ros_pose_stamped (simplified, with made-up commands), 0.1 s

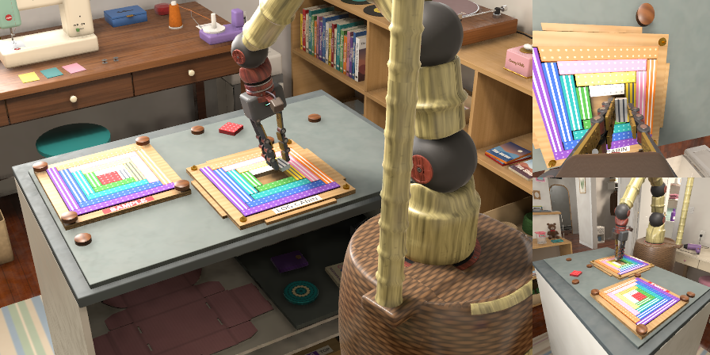R 511 -22 70, -12 -16 -98, -19 -96 18, 24. Base. Camera -697 990 920, 68 -54 -50, -64 -77 -3
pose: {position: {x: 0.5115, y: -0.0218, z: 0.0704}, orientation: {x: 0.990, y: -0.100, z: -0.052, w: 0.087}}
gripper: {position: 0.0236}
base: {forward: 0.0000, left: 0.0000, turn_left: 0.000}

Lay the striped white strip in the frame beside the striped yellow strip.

pose: {position: {x: 0.5103, y: -0.0192, z: 0.0630}, orientation: {x: 0.990, y: -0.099, z: -0.050, w: 0.091}}
gripper: {position: 0.0179}
base: {forward: -0.0002, left: 0.0001, turn_left: 0.000}
